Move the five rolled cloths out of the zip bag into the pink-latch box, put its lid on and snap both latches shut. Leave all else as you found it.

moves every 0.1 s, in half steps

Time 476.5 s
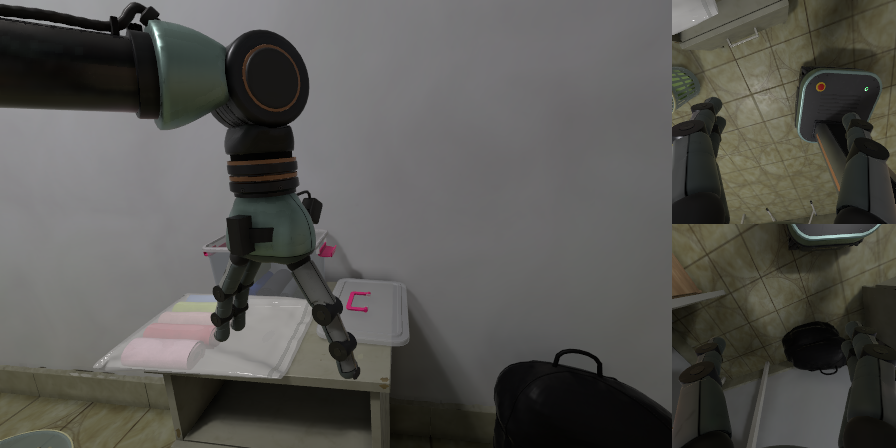C514 R627534298500600500415500552126t500425646i512574647m488574647e588503234 L483547323500600500585500448126t500575645i512426647m488426647e420479275

R499498498t500501500i500499500m500499500 L499498498t500499500i500501500m500501500
R501500502501506504500t500509500i500491500m500491500 L509500507498500494500t500491500i500509500m500509500
R504500509506516511500t500507502i500497501m500497501 L523500521492498486500t500488500i500512500m500512500
R508500514508526516500t500517504i500488503m500488503 L535502536487498477500t500489500i500511500m500511500
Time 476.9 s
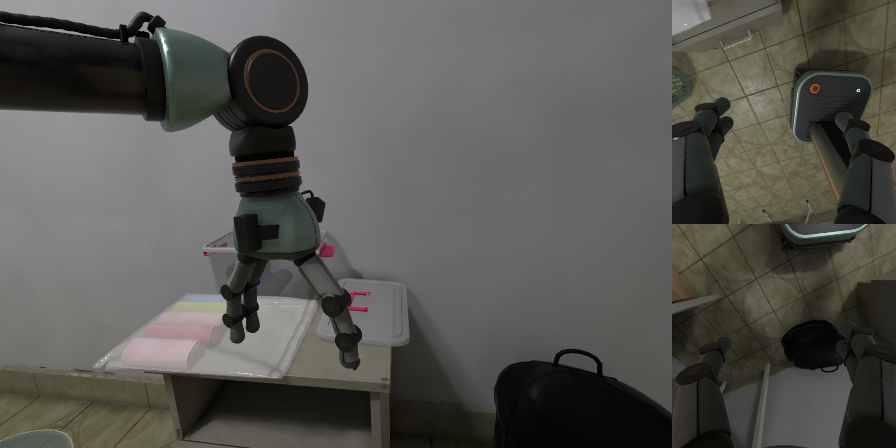C514 R627534299496600503419495558119t500432647i512569648m488569648e591502233 L486547326506600496586493449111t500565646i512436647m488436647e420479278

R510498515510532522500t500502499i500497499m500497499 L542502544485498471500t500492500i500511500m500511500
R509494512509534524500i500499499m500499499 L546502547484496470500t500494500i500511500m500511500
R509490507506536528500t500496497i500501498m500501498 L548502548484496468500t500494500i500511500m500511500
R508486503504538528500t500501500i500498500m500498500 L551502551483496466500t500494500i500511500m500511500
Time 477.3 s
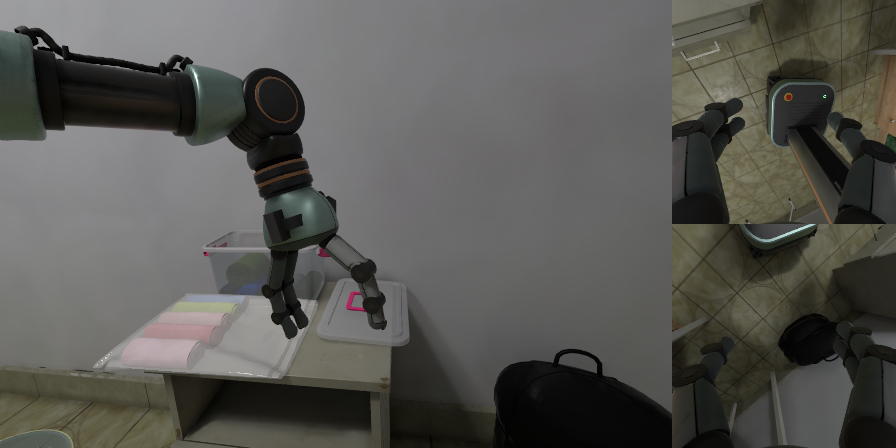C514 R629533302480597510438479575112t500435646i512564647m488564647e602500230 L496548336528595485582469453090t500557646i512449647m488449647e421479290

R505488502504536528500t500518503i500485502m500485502 L549502552483496466500t500493500i500511500m500511500
R500490500506536528500t500501500i500501500m500501500 L551504551483496466500t500492500i500511500m500511500
R495492498505538526500t500508500i500495500m500495500 L551504549483496466500t500492500i500511500m500511500
R489494493505538526500t500492498i500506498m500506498 L551504551483496466500t500491500i500512500m500512500
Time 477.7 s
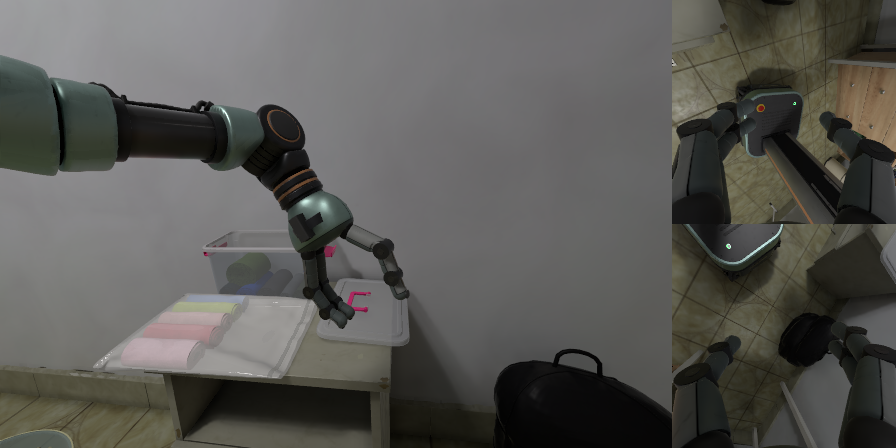C514 R628532302466592520465468588097t500444647i512558648m488558648e610498224 L507549346550583475573444461068t500548646i512462647m488462647e429485297

R486496492506538528500 L552504553483496466500t500491500i500511500m500511500
R481498490508538527500 L551506551484498468500t500491500i500505500m500505500
R476498488505536526500t500497499 L551506549484498468500t500489500i500504500m500504500
R472496487504536528500 L551504549484496468500t500489500
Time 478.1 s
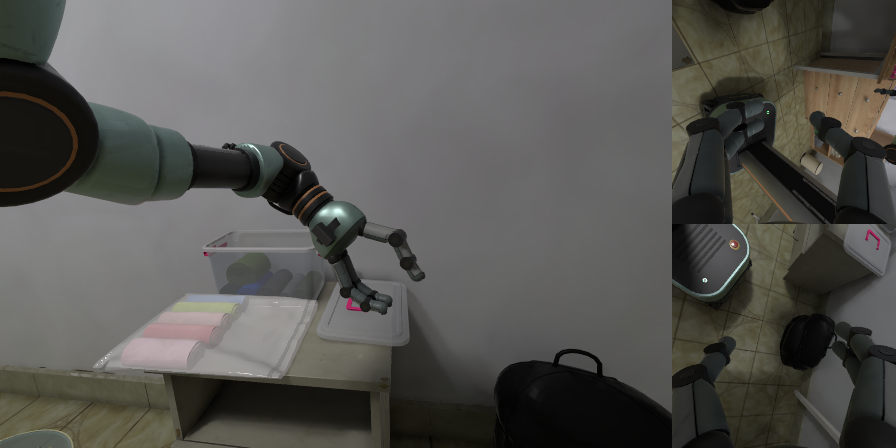C514 R624531301457584534495460592109t500437646i512562647m488562647e613497213 L518550357568565466558424470048t500535646i512470647m488470647e443492305

R472492487505534530500 L547504546484496470500t500491498i500509498m500509498
R476490488504530526500 L541504540486496473500t500496500i500501500m500501500
R481490490501524521500 L534504534490498478500t500498500i500499500m500499500
R486492492501516515500 L524502523492498486500
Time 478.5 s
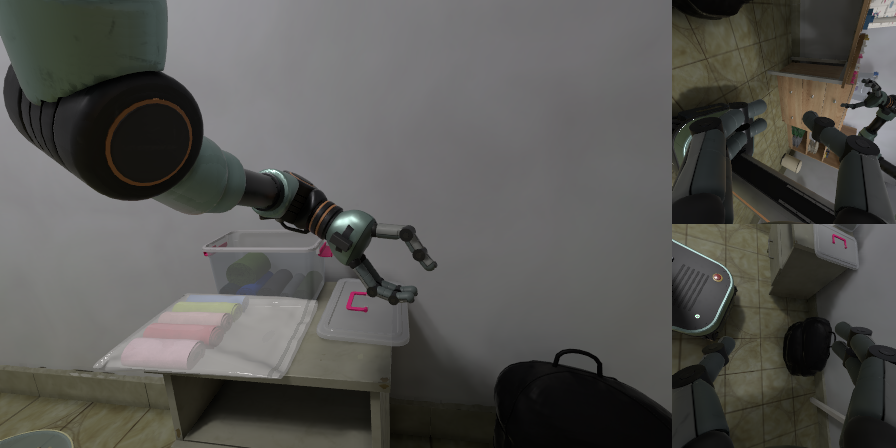C514 R619529299451575544520461590109t500436645i512563647m488563647e614494202 L526550365579548462543412479039t500529646i512473647m488473647e457494315

R492496497
R497498497501500502500
hold
hold
hold
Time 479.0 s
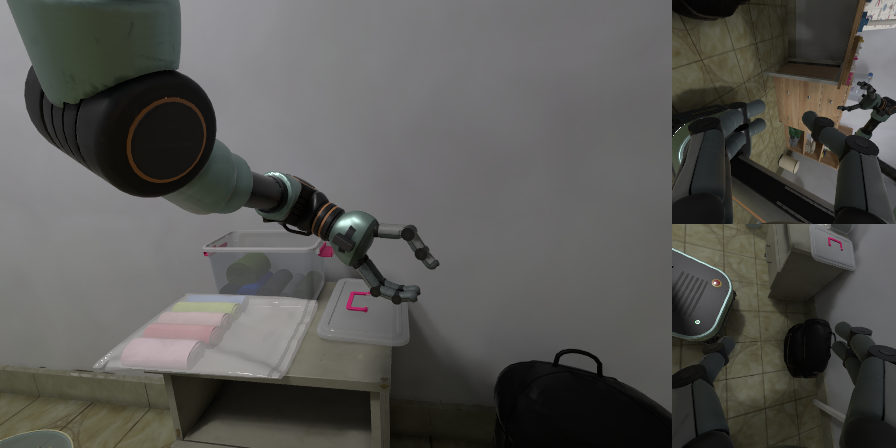C514 R619529299451574545522461589109t500436645i512563647m488563647e614494201 L527550366580547462543412480039t500529646i512472647m488472647e459494317

hold
R499498498 L499496498
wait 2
R499498498
B501502501
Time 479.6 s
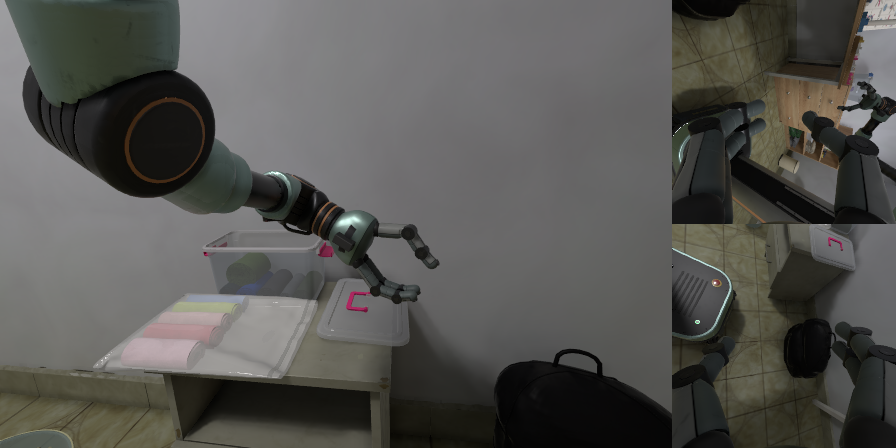C514 R619529299451574545522461589109t500436645i512563647m488563647e614494201 L527550366580547462543412480039t500529646i512472647m488472647e459494316

B502508505
B504517509
B506527514
L494502502499500498500 B508535518
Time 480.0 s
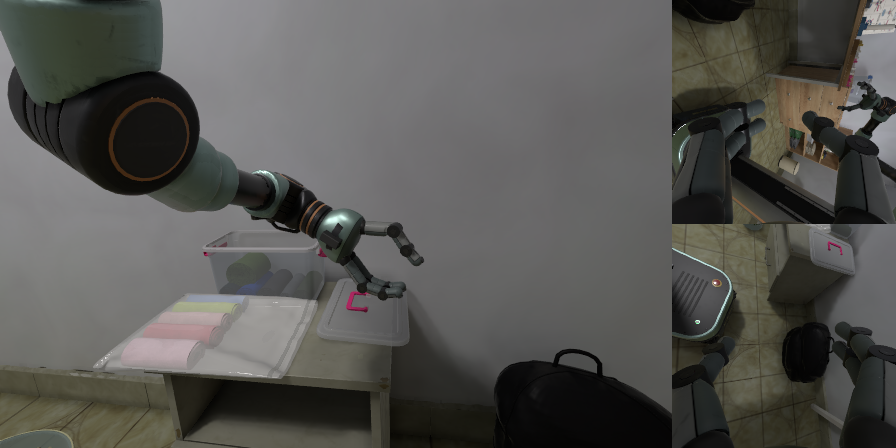C514 R613529305449574544520460590109t500436645i512563647m488563647e611494207 L520550370580548464544412481039t500529646i512472647m488472647e453494319

B510543523
B512551527
B513557531
B514562533
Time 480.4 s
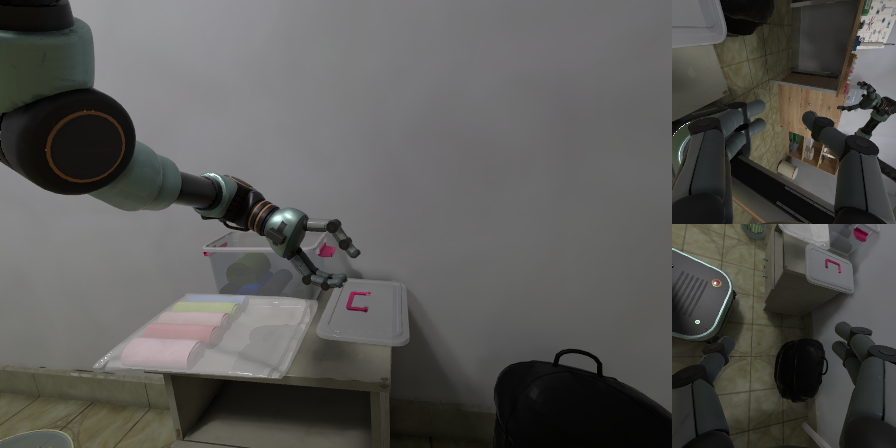C514 R593529326446574540513461591109t500436645i512563647m488563647e598494228 L495550383583547470544412484039t500529646i512472647m488472647e433494328

B514567536
B515570537
B515573539
B516574539
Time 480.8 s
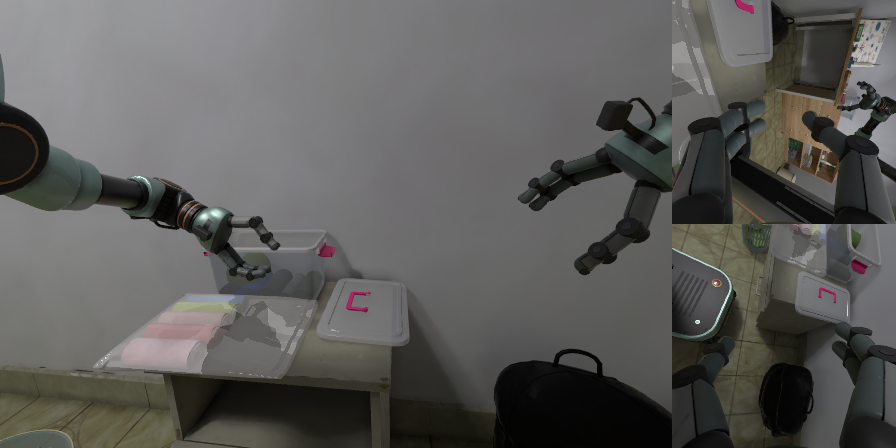C514 R562529353442574534504460592109t500436645i512563647m488563647e577494256 L458550400586547479546412489039t500529646i512472647m488472647e402494338

B515571538
B515572539
B515568537
B514565535
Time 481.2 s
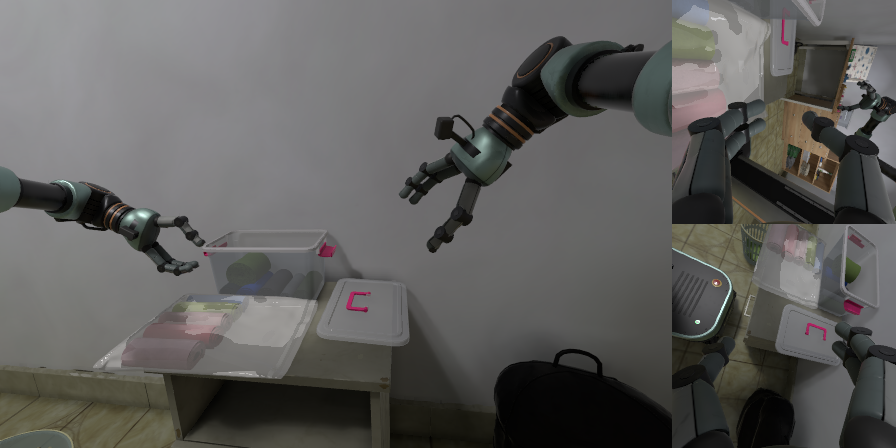C514 R526529377439574528494461592109t500436645i512563647m488563647e553494282 L419550412588547488547412494039t500529646i512472647m488472647e369494344

B514561533
B512554529
B511548526
B509540521
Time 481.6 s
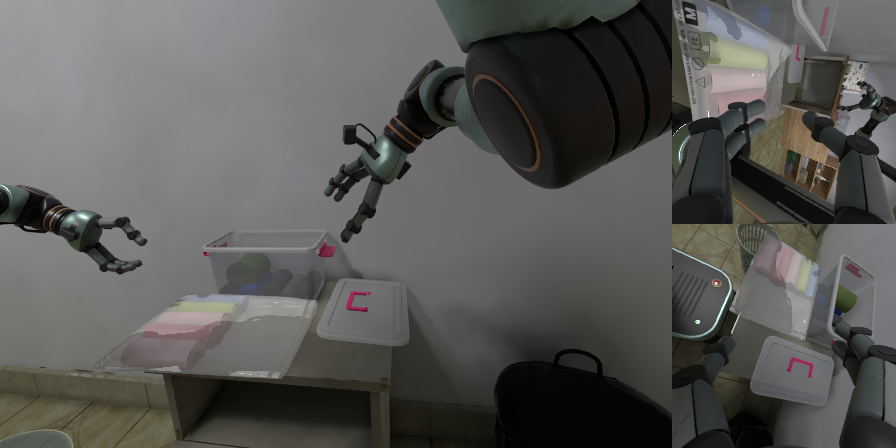C514 R497529393437575522486461591109t500436645i512563647m488563647e531494300 L386551419588547496547412498039t500529646i512472647m488472647e343494347

B508533518
B506524513
B504516509
hold
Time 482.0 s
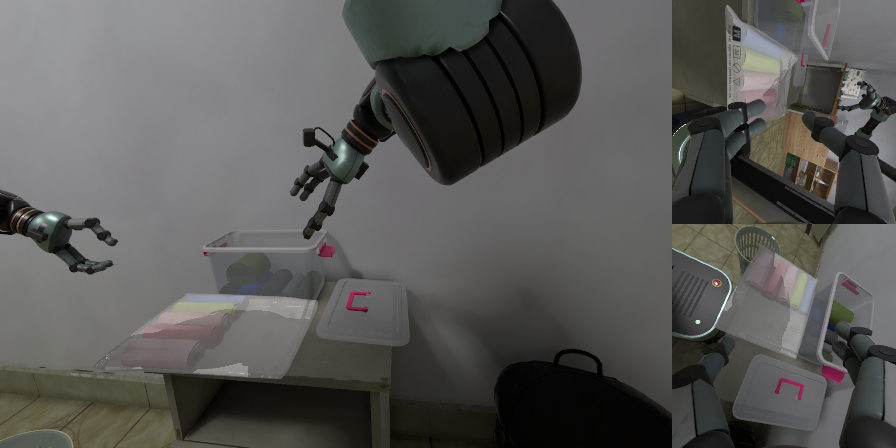C514 R483529400436575520482461590109t500436645i512563647m488563647e521494309 L371551421588547500547412500039t500529646i512472647m488472647e331494348

hold
hold
hold
hold
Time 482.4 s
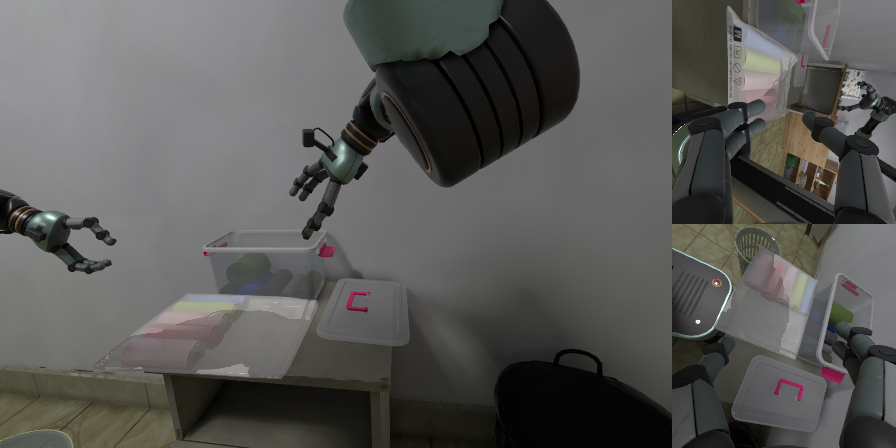C514 R483529400436574520482461590109t500436645i512563647m488563647e521494309 L371550421588547500547412500039t500529646i512472647m488472647e331494348

hold
R499502498 L499502498
R501512497e500514500 L501512497e501514502
R501526497e501530502 L501526497e500530500
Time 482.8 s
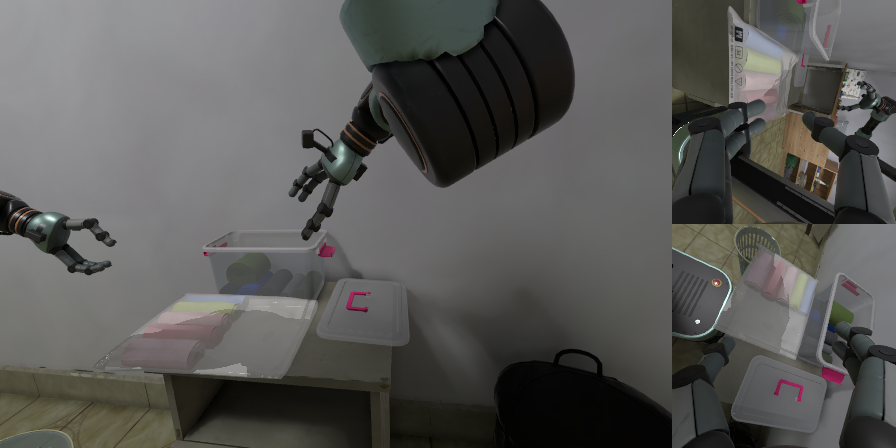C514 R483530400436574520482461590109t500436645i512563647m488563647e520494309 L371551421588547500547412500039t500529646i512472647m488472647e331494348

R499542498e498544501 L500540500e501542502
R500552500e494548502 L500552500e504544505
R499552498e494548500 L499552498e505544507
R499544498e498544501 L499544498e501542504
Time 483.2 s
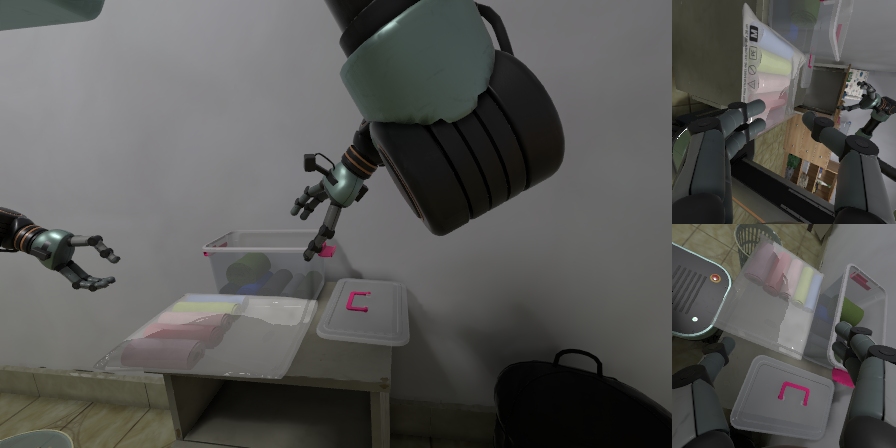C514 R483540400436574520482461590109t500436645i512563647m488563647e520504309 L371561421588547500547412500039t500529646i512472647m488472647e331503348

R499542498e500544500 L499540498e501544502
R499542498e499544503 L500542500e501544502
R499540498e501544502 L500540500e500544500
R499542498e501546502 L500542500e501544502
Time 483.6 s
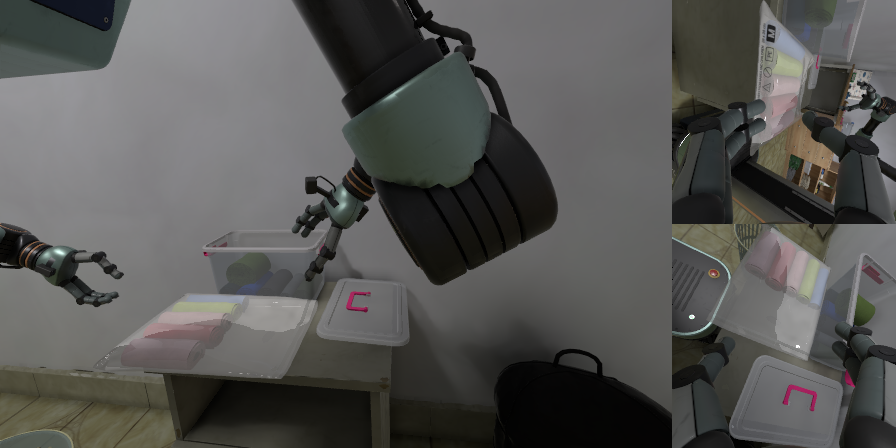C514 R482549400436574520482461590109t500436645i512563647m488563647e520513309 L371570421588547500547412500039t500529646i512472647m488472647e332512349

R502542499e501546502 L499542498e500544500
R502544499e499544503 L501544497e500544500
R499536498e503542501 L501536497e499544498
R499522498e505536502 L499522498e496538495
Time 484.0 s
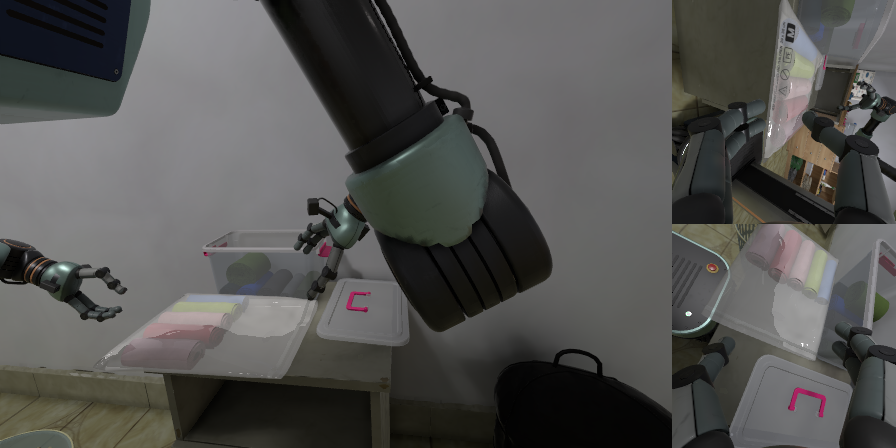C514 R483558400436574520482461590109t500436645i512563647m488563647e520522309 L371579421588547500547412500039t500529646i512472647m488472647e331521348

hold
L499500498
hold
hold
